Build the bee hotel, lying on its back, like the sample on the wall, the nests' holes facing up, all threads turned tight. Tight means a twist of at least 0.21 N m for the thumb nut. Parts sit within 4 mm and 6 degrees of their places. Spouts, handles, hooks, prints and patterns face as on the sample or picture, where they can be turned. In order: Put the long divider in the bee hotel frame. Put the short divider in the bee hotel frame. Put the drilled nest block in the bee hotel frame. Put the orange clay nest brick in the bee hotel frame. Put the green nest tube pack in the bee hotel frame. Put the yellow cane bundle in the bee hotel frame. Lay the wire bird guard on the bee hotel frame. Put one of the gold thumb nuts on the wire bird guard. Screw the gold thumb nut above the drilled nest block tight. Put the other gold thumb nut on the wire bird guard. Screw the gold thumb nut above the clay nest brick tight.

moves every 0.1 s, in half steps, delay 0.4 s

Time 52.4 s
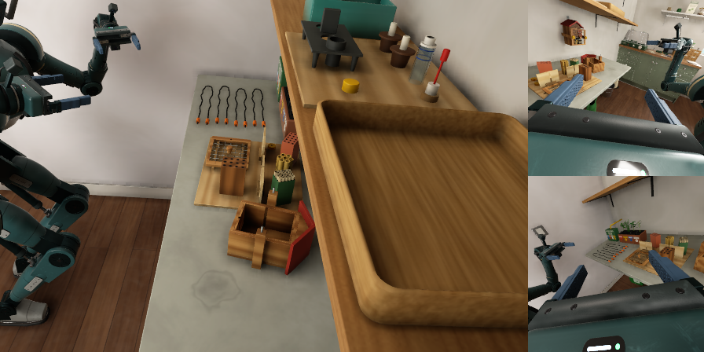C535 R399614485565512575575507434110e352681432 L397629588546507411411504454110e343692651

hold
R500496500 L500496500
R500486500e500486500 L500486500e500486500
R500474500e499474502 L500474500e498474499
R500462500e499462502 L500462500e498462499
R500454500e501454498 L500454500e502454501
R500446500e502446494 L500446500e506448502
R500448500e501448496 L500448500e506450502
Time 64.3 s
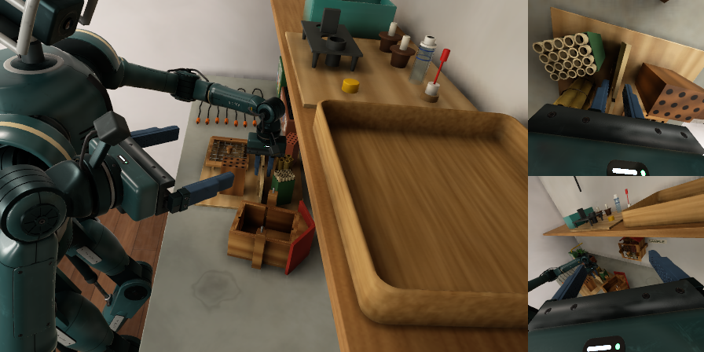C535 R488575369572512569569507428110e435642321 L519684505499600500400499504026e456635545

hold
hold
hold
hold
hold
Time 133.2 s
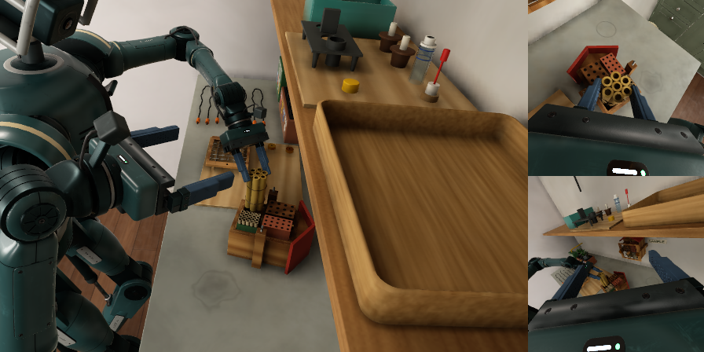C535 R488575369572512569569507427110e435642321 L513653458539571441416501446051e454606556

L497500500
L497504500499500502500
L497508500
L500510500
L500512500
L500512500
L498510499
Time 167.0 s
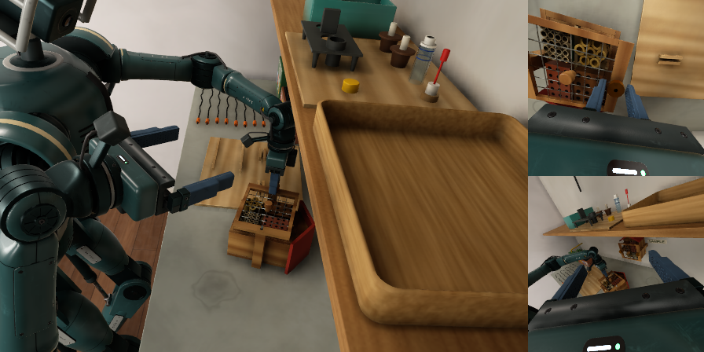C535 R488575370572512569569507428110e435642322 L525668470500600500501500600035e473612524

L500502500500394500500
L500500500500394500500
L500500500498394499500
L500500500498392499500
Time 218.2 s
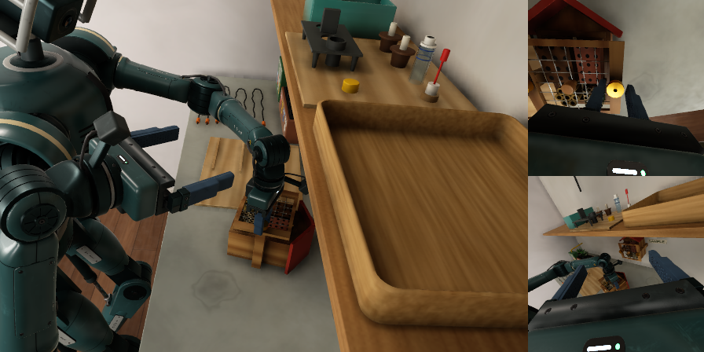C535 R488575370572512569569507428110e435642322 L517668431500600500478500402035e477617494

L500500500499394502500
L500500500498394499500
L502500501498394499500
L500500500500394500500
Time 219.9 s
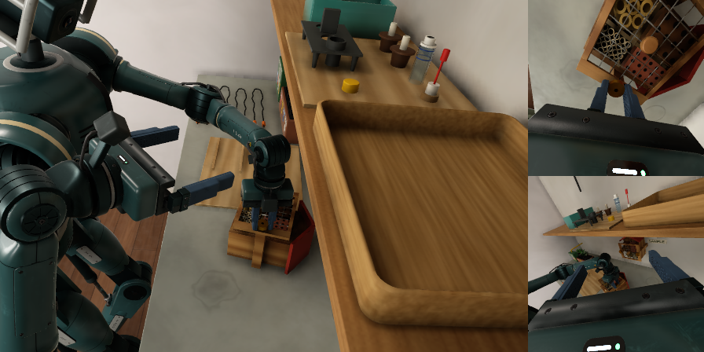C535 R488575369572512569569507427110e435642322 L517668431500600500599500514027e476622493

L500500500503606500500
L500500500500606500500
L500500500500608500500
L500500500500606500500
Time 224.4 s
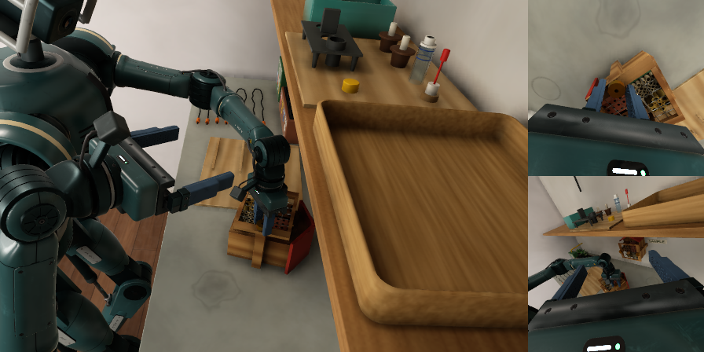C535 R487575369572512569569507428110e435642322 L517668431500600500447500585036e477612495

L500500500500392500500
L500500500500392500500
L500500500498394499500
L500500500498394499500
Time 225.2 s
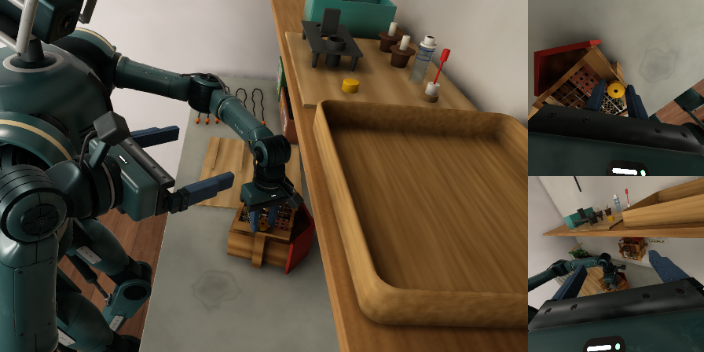C535 R488575369572512569569507428110e435642322 L517668431500600500416500446036e477615495

L498500499498392499500
L500500500500394500500
L500500500500394500500e497512498
L500500500498394499500
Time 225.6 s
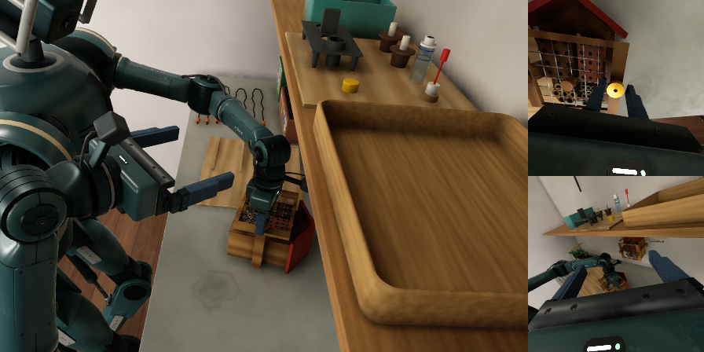C535 R488575369572512569569507428110e435642322 L517668431500600500478500402036e477616494

L500500500498394499500
L499500502499392502500
L500500500499392502500
L500500500500394500500
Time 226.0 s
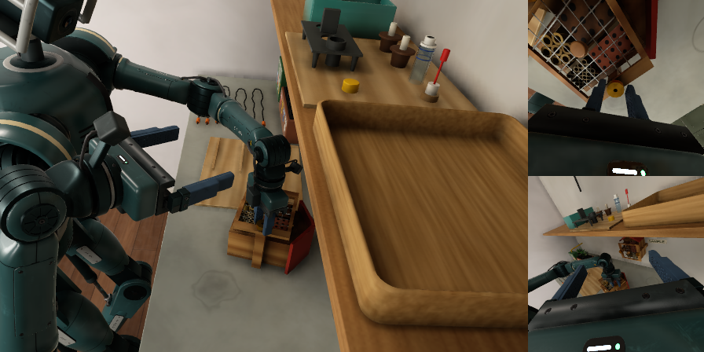C535 R488575369572512569569507427110e435642322 L517668431500600500562500421036e476619494

L500500500500422500500
L500500500500462500500
hold
hold
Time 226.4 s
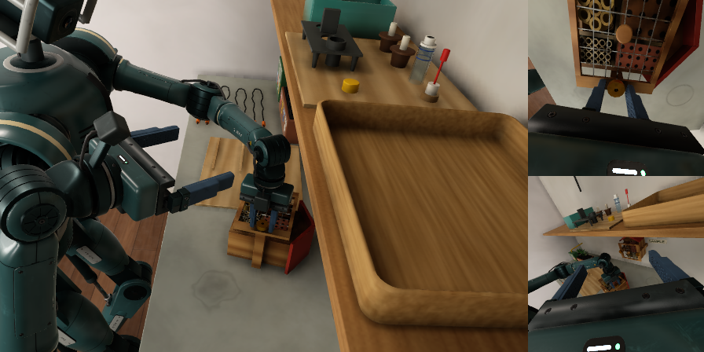C535 R488575369572512569569507428110e435642322 L517668431500600500598500479036e476620494

L500500500500502500488
hold
hold
hold
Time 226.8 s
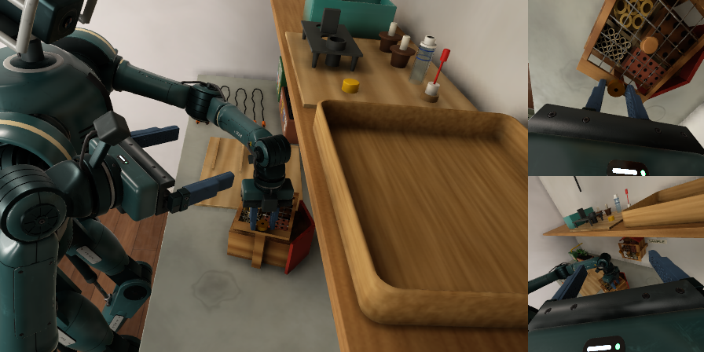C535 R488575369572512569569507428110e435642322 L517668431500600500599500515036e476621493

hold
L500500500500528500496
L500500500500570500500
L500500500500596500500
L500500500500604500500e502496501
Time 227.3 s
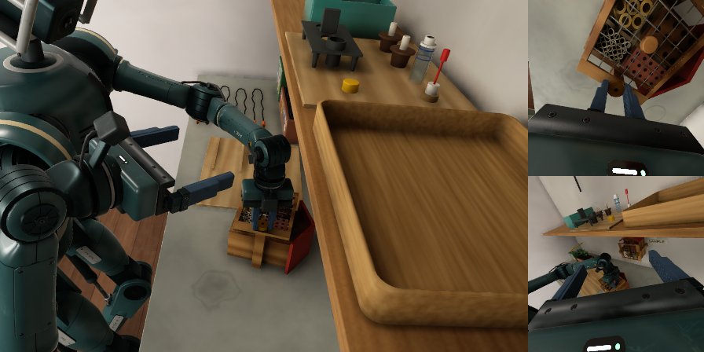C535 R488575369572512569569507428110e435642322 L517668431500600500599500514027e476621493

L500500500501608498500
L500500500501608498500
L500500500502606501500
L501500498502606501500
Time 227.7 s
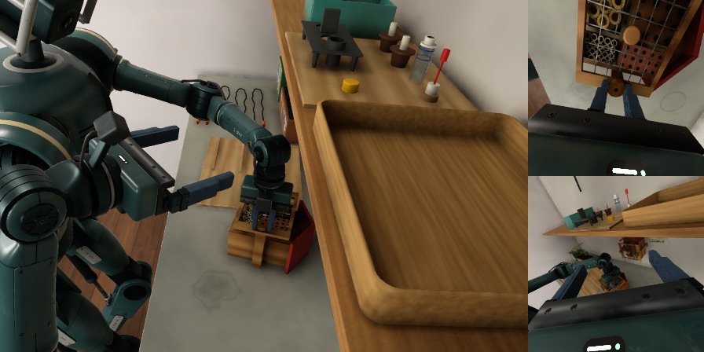C535 R487575369572512569569507428110e435642322 L517668431500600500593500463027e476619494

L501500498501606498500
L501500498501608498500
L501500498500608500500
L501500498502606501500
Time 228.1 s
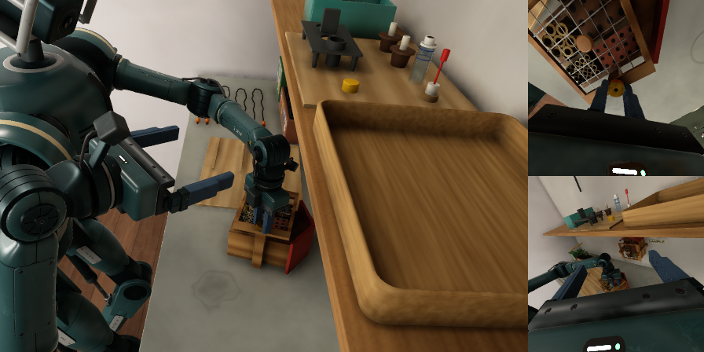C535 R487575370572512569569507428110e435642322 L517668431500600500539500408027e477617494

L501500498502606501500
L501500498500606500500
L501500498500608500500
L501500498500608500500
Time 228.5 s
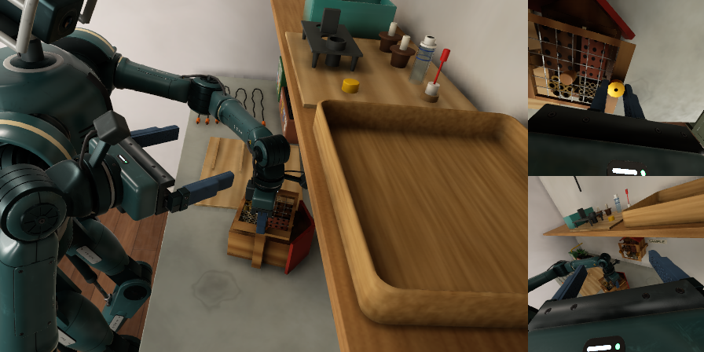C535 R487575370572512569569507428110e435642322 L517668431500600500463500407027e477616495

L501500498500608500500
L501500498500606500500
L500500497500606500500
L500500497500608500500
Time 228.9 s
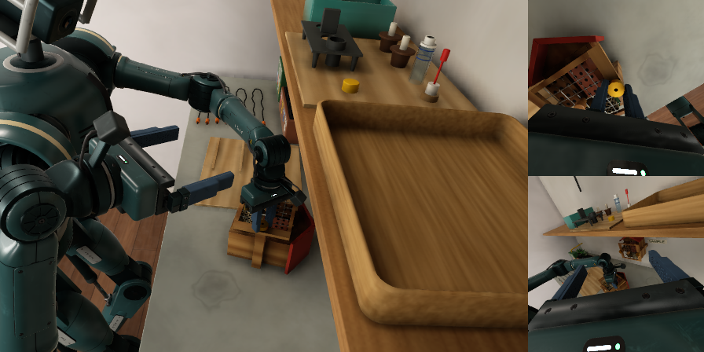C535 R487575370572512569569507427110e435642322 L517668431500600500413500452027e477614495

L500500497501608498500
L500500497503606500500
L500500497502608501500e498500499
L500500497502608501500
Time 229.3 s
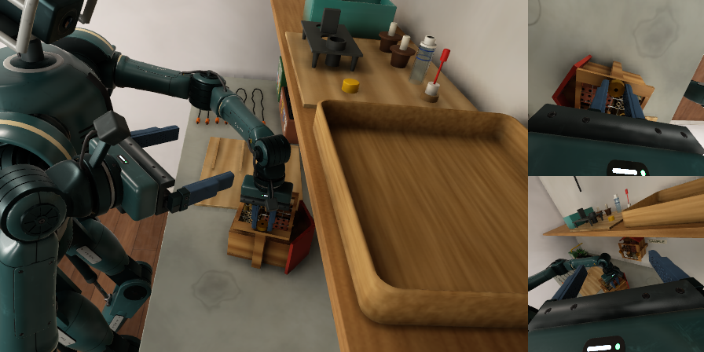C535 R488575370572512569569507428110e435642322 L517668431500600500404500527027e477613495

L500500497502606501500
L500500497502606501500
L498500499502608501500
L498500499502608501500
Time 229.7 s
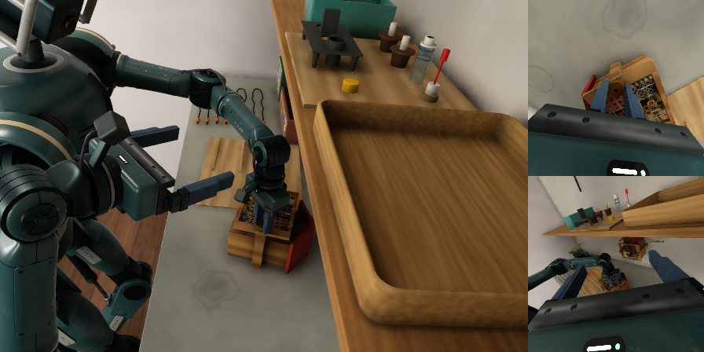C535 R487575370572512569569507428110e435642322 L517668431500600500452500588027e477612495

L498500499502580501500
L500500500500538500500
hold
hold
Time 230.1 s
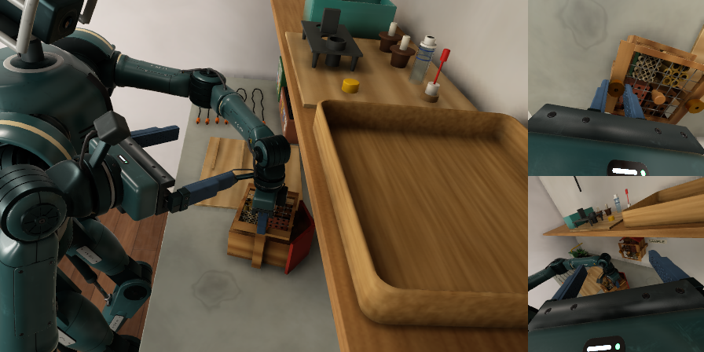C535 R488575370572512569569507427110e435642322 L517668431500600500537500593027e477611495

L500500500500498500510
L500500500500498500509
hold
hold
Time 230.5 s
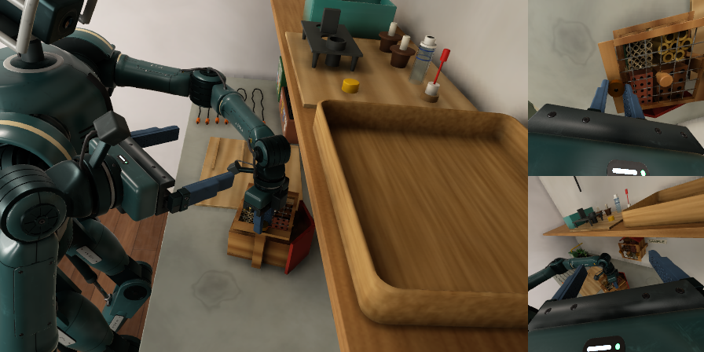C535 R488575369572512569569507427110e435642322 L517668431500600500560500580027e477611495

L500500500500490500500
L500500500500452500500
L500500500500416500500
L500500500498398499500
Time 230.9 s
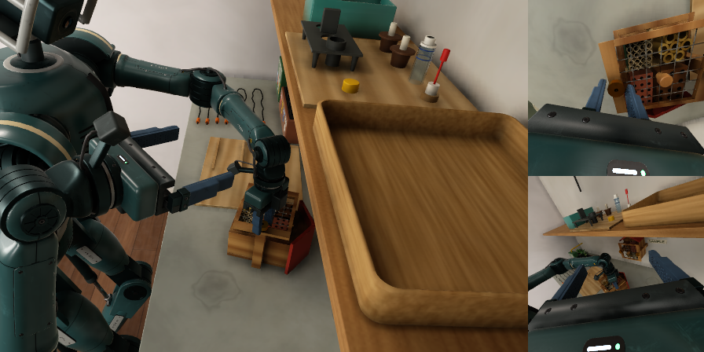C535 R488575369572512569569507428110e435642322 L517668431500600500560500580036e477611495

L500500500498394499500
L500500500500392500500e497508500
L500500500499392502500
L500500500498394499500
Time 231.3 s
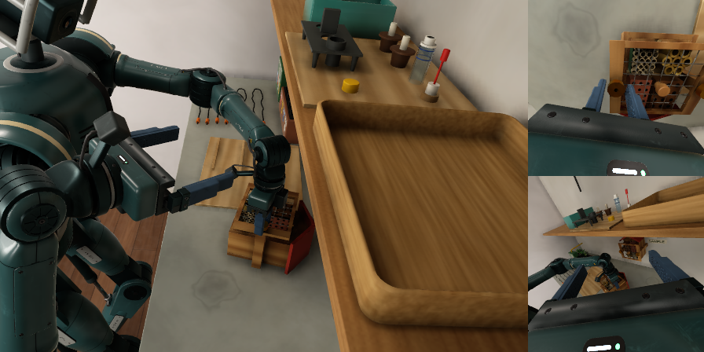C535 R488575369572512569569507428110e435642322 L517668431500600500531500595036e477611495

L500500500498394499500
L500500500500394500500
L500500500500392500500
L500500500498392499500
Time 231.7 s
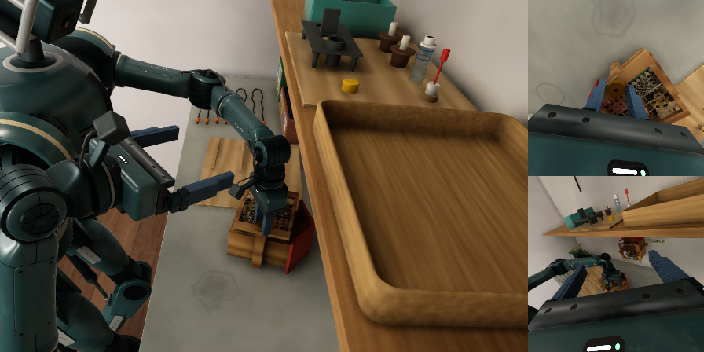C535 R488575369572512569569507428110e435642322 L517668431500600500455500589036e477612495

L500500500498394499500
L500500500498394499500e500514497
L498500499500394500500
L498502499499392502500
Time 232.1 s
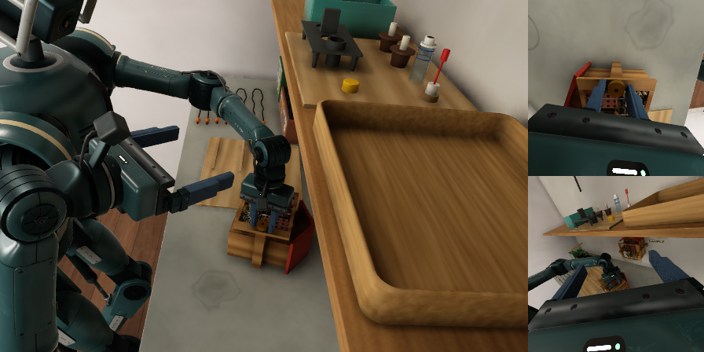C535 R488575369572512569569507428110e435642322 L517668431500600500402500522036e477613495

L500500500498392499500
L500500500498394499500
L500500500500394500500
L500500500500394500500
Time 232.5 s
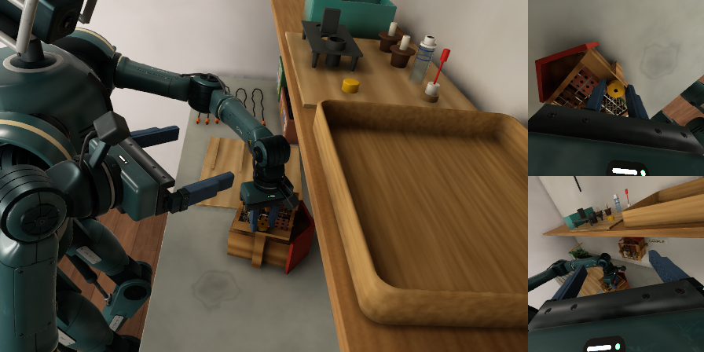C535 R488575369572512569569507427110e435642322 L517668431500600500411500455036e477615495

L500500500500394500500
L500500500498394499500
L500500500498392499500
L500500500500392500500
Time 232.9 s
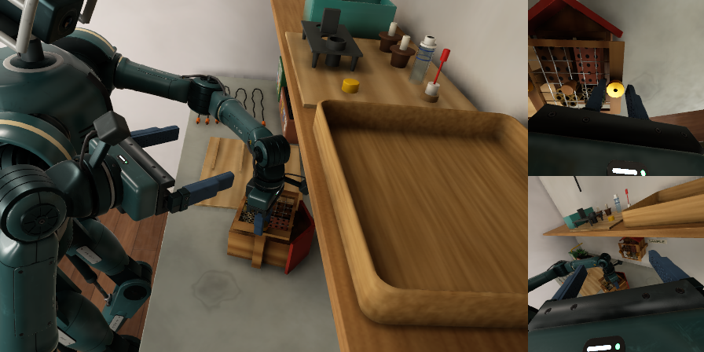C535 R488575370572512569569507428110e435642322 L517668431500600500478500402036e477617494

L500500500500394500500
L500500500500394500500
L500500500498394499500
L500500500498392499500e497516498
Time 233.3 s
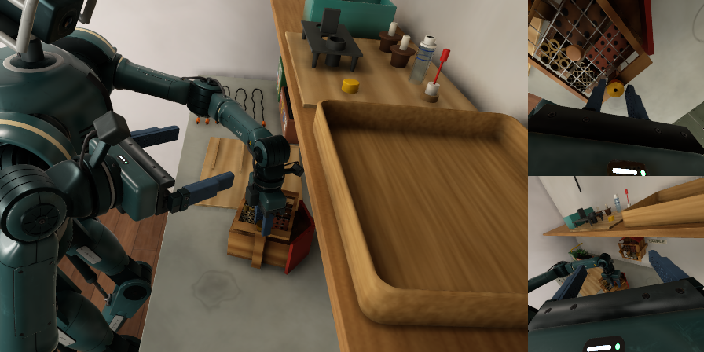C535 R488575370572512569569507428110e435642322 L517668431500600500554500416036e476618494

L500500500500402500500
L500502500500442500500
L500500500500480500500
hold
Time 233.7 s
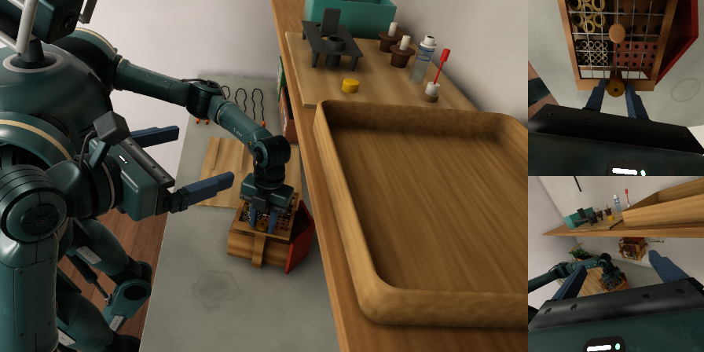C535 R488575369572512569569507428110e435642322 L517668431500600500595500468036e476619494

hold
L500500500500500500488
hold
hold
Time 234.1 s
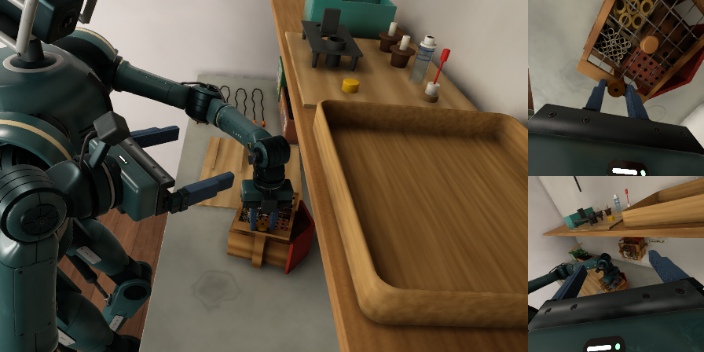C535 R488575370572512569569507428110e435642322 L517668431500600500599500514036e476621493

hold
L500500500500510500500
L500500500500548500496
L500500500500586500500
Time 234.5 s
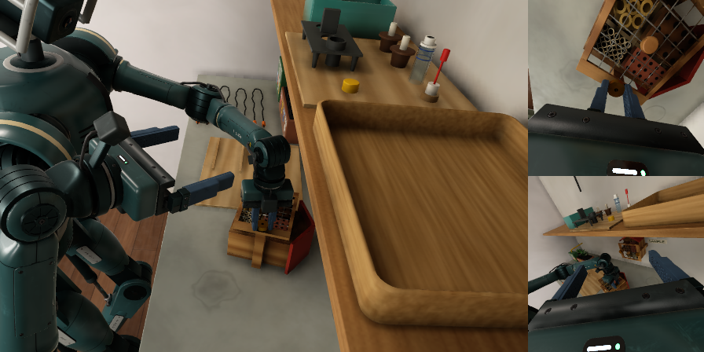C535 R488575369572512569569507428110e435642322 L517668431500600500599500514027e476621493

L500500500500604500500
L500500500502606501500
L500500500502606501500
L500500500502608501500
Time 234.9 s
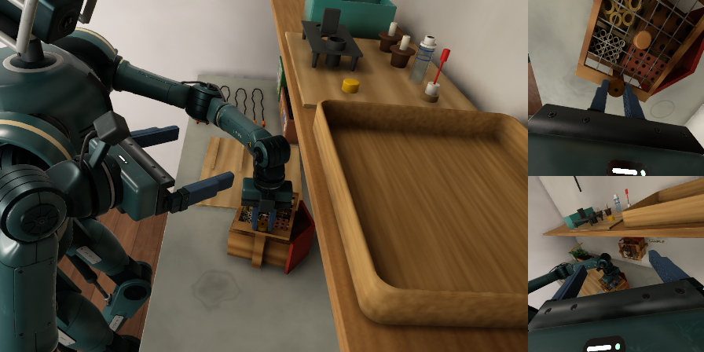C535 R487575370572512569569507428110e435642322 L517668431500600500600500491027e476621493

L502500501500608500500
L503500500500608500500
L503500500500606500500
L503500500501606498500
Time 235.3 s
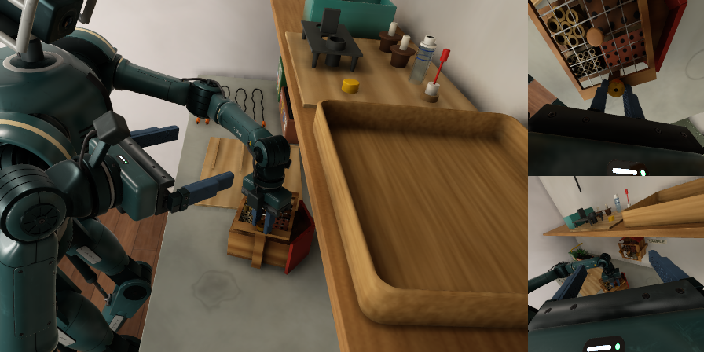C535 R487575370572512569569507428110e435642322 L517668431500600500557500418027e476618494

L501500498501606498500
L501500498501606498500
L501500498503608500500
L501500498503608500500
